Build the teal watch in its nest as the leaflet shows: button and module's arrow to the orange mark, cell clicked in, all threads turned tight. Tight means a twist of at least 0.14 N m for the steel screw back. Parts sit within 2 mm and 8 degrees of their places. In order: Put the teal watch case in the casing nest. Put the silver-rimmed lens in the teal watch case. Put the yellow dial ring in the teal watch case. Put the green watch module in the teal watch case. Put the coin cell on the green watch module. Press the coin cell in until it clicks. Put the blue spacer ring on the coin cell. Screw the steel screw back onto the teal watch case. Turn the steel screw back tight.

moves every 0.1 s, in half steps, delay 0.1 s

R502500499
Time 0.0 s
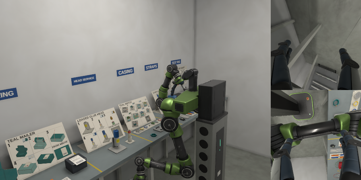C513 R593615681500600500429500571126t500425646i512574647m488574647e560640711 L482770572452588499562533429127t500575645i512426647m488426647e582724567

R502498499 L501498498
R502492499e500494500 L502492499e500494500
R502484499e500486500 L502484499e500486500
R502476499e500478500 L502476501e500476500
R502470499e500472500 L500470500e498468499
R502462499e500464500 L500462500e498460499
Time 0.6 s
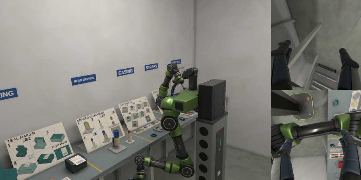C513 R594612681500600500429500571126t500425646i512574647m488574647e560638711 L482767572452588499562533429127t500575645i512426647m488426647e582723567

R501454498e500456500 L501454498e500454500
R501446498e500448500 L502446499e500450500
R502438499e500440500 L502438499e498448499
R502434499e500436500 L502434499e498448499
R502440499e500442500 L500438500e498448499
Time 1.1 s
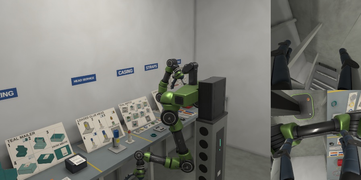C513 R593601681500600500429500571126t500425646i512574647m488574647e560628711 L482757572452588499562533429127t500575645i512426647m488426647e582713567

R502444499e500444500 L500442500e498448499
R502446499e500448500 L500446500e498448499
R502446499e500448500 L501446498e500448500
R502446499e500448500 L501446498e500448500
R502448499e500450500 L501448498e500448500
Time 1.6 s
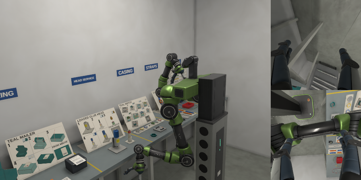C513 R593589681500600500429500571126t500425646i512574647m488574647e560616711 L482744572452588499562533429127t500575645i512426647m488426647e582702567

R502448499e500448500 L502446501e500448500
R502448499e500450500 L502448501e500448500
R502450499e500450500 L502448501e500448500
R502446499e500448500 L501448498e500448500
R502446499e500448500 L501448498e500448500
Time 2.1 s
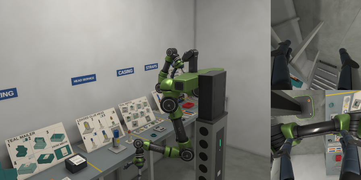C513 R594578681500600500429500571126t500425646i512574647m488574647e560605711 L482733572452588499562533429127t500575645i512426647m488426647e582691567

R502446499e500448500 L501448498e500448500
R502448499e500450500 L502448499e500448500
R502450499e500452500 L502448499e500448500
R502446499e500448500 L502444501e498448499
R502446499e500448500 L500444500e498448499
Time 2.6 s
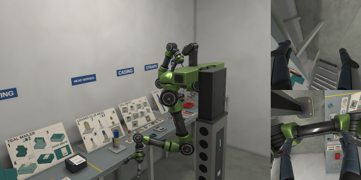C513 R594567681500600500429500571126t500425646i512574647m488574647e560594711 L482723572452588499562533429127t500575645i512426647m488426647e582680567

R502446499e500448500 L500446500e498448499
R502448499e500450500 L501448498e500448500
R502448499e500450500 L502448499e500448500
R502450499e500452500 L502448499e500448500
R503446497e500448500 L502446499e500448500
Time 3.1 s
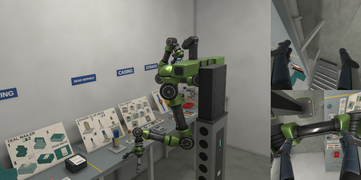C513 R593556681500600500429500571126t500425646i512574647m488574647e560583711 L482711572452588499562533429127t500575645i512426647m488426647e582669567

R503448497e500450500 L501448498e498448499
R502444499e500446500 L501446498e498448499
R501448498e500450500 L501448498e498448499
R502446499e500448500 L502446501e498448499
R502448499e500450500 L502446501e498448499
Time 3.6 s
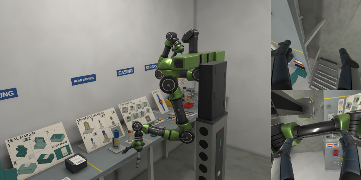C513 R593545681500600500429500571126t500425646i512574647m488574647e560571711 L482700572452588499562533429127t500575645i512426647m488426647e582657567

R502446499e500448500 L502446501e498448499
R502448499e500450500 L502448499e500448500
R502446499e500448500 L502446499e500448500
R503448497e500450500 L501448498e500448500
R503446497e500448500 L501446498e498448499
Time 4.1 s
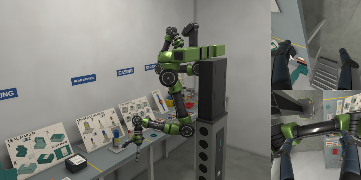C513 R593534681500600500429500571126t500425646i512574647m488574647e560560711 L482689572452588499562533429127t500575645i512426647m488426647e582646567

R503448497e500450500 L501448498e498448499
R502448499e500450500 L502446499e498448499
R502448499e500450500 L502448499e500448500
R502448499e500452500 L502448499e500448500
R502452499e500454500 L502452499e500448500
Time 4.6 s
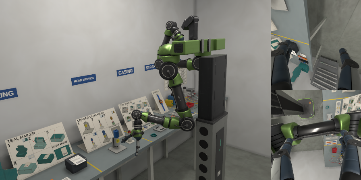C513 R593523681500600500429500571126t500425646i512574647m488574647e560549711 L482678572452588499562533429127t500575645i512426647m488426647e582635567

R502460499e500462500 L502458499e500448500
R502468499e500470500 L502468499e500456500
R502476499 L500476500e498470499
R502484499 L500484500e498484499
hold
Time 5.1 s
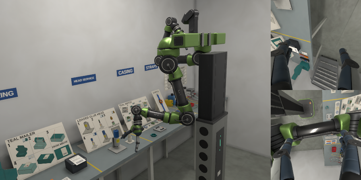C513 R593516681500600500429500571126t500425646i512574647m488574647e560541711 L482671572452588499562533429127t500575645i512426647m488426647e582625567

hold
hold
hold
R503490497e500492500 L502490499e500492500
R503476497e500476500 L502474499e500478500
R503460497e500462500 L502460499e500462500
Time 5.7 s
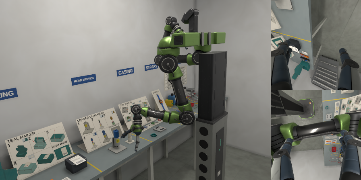C513 R593514681500600500429500571126t500425646i512574647m488574647e560540711 L482669572452588499562533429127t500575645i512426647m488426647e582624567

R502452499e500454500 L502452499e500452500
R502458499e502460501 L502458499e498458499
R502474499 Le498474499
hold
hold
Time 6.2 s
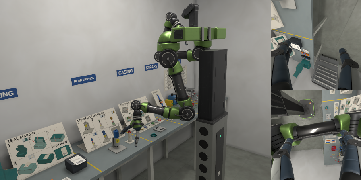C513 R593507681500600500429500571126t500425646i512574647m488574647e560532711 L482662572452588499562533429127t500575645i512426647m488426647e582616567

hold
hold
hold
hold
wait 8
L505506510501488498500t500496500i500504500m500504500
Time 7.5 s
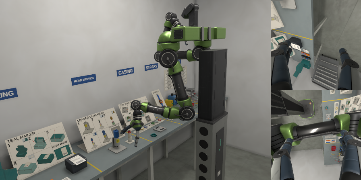C513 R593506681500600500429500571126t500425646i512574647m488574647e560532711 L482662572452588499562533429127t500575645i512426647m488426647e582616567

L503518524503474497500t500488500i500512500m500512500
L488534549513458500500t500488500i500512500m500512500
L471548571524444505500t500489500i500511500m500511500
L475560578530432503500t500489500i500511500m500511500
L491564574537426496500t500489500i500511500m500511500
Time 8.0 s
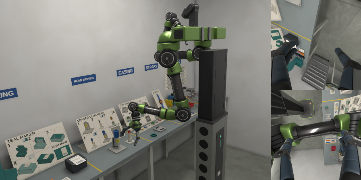C513 R593506681500600500429500571126t500425646i512574647m488574647e560532711 L479668580452588494578539450103t500561646i512441647m488441647e576618566

L515564563537424486500t500489500i500511500m500511500
L534562554538424478500t500489499i500511498m500511498
L558558544536424469500t500489494i500511493m500511493
L572554538533428464500t500488489i500512488m500512488
L585548529529434458500t500489488i500509490m500509490
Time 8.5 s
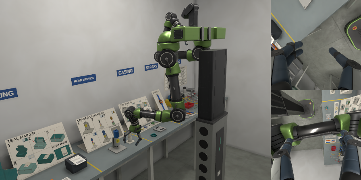C513 R593506681500600500429500571126t500425646i512574647m488574647e560532711 L485682593468594493594533509066t500542642i512460642m488460642e568619568

L589542524525442457500t500493499i500504500m500504500
L581532515519454464500t500499496i500502496m500502496
L566522511515466471500t500498499i500502499m500502499
L542512506t500489494i500508496m500508496
Lt500499498i500499500m500499500
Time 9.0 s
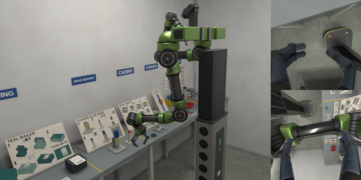C513 R593506681500600500429500571126t500425646i512574647m488574647e560532711 L502690597495600501589504546049t500533634i512468635m488468635e572619568

Lt500495498i500504498m500504498
Lt500504498i500498497m500498497
L501500498
Li500498498m500498498
Lt500502499 B501499497
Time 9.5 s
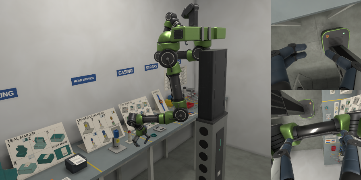C513 R593506681500600500429500571126t500425646i512574647m488574647e560532711 L503690598497600502588502547046t500531630i512469631m488469631e572618568

B505494487
B511488473
B517482459
B521477448
B524473438
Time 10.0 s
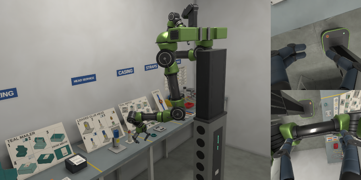C513 R601506688500600500436500577126t500425646i512574647m488574647e569532721 L504690615497600503592502539047t500533629i512469631m488469631e570619577

B526470432
B527468428
B527467427
B527469430
B525471435
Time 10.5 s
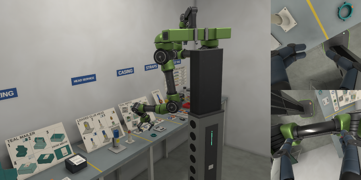C513 R629506711500600500459500591126t500425646i512574647m488574647e605532748 L515690664497600503599502513047t500533629i512469631m488469631e570618609

B521475443
B517480454
R498498491 B513486467
B508492481
hold
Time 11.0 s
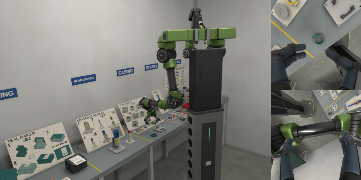C513 R652507720500600500475500597126t500425646i512574647m488574647e636532762 L531690695497600503600503496047t500533629i512469631m488469631e575618632

hold
hold
hold
hold
hold
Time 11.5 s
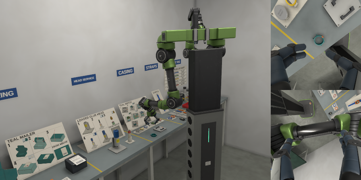C513 R650506719500600500476500597126t500425646i512574647m488574647e638532762 L530690694498600504600502495047t500533629i512469631m488469631e575618634

hold
hold
hold
hold
hold
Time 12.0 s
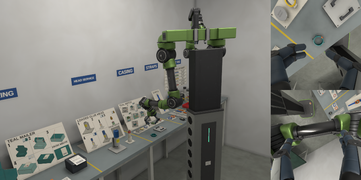C513 R651506720500600500476500597126t500425646i512574647m488574647e638532762 L531690695498600503600502495047t500533629i512469631m488469631e575618634

hold
hold
L505518497498500499500
L508538494497500497500
L512564489495502494500
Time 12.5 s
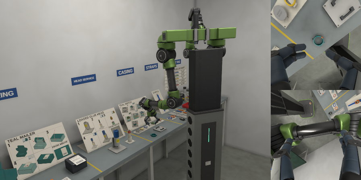C513 R651506720500600500476500597126t500425646i512574647m488574647e638532762 L531692695498600503600502495047t500533629i512469631m488469631e575619634

L512580487496502493500
L512582489
L509574492497500495500
L506562495
L503550497
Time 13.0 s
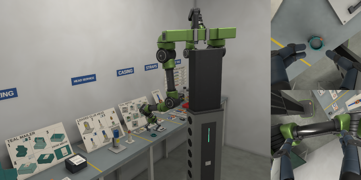C513 R651506720500600500476500597126t500425646i512574647m488574647e638532762 L533708693503600500600497494047t500533629i512469631m488469631e571619637

L502530499
hold
hold
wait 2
L501500498
L501504498
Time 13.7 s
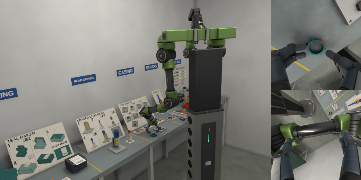C513 R651506720500600500476500597126t500425646i512574647m488574647e638532762 L533713693503600500600497495047t500533629i512469631m488469631e569620639

L501514496
L501520496501500502500
L501522496
L501516498
hold
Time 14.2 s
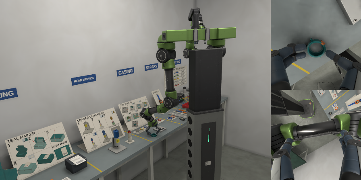C513 R651506720500600500476500597126t500425646i512574647m488574647e638532762 L533716692502600500600498495047t500533629i512469631m488469631e569620640

hold
hold
Lt500496500i500504500m500504500
Lt500495500i500505500m500505500
Lt500501500m500505500
L501500498t500502500i500500501m500505500
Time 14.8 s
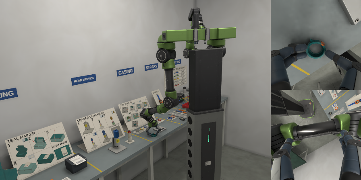C513 R651506720500600500476500597126t500425646i512574647m488574647e638532762 L533717692502600500600498495042t500530630i512471630m488471631e569620640

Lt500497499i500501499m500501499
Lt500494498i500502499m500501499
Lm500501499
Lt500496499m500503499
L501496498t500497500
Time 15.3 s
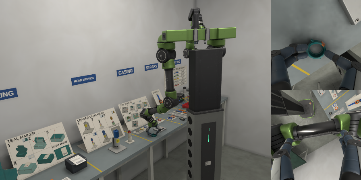C513 R651506720500600500476500597126t500425646i512574647m488574647e638532762 L533717692502600500600498494039t500529628i512473630m488473630e569620640

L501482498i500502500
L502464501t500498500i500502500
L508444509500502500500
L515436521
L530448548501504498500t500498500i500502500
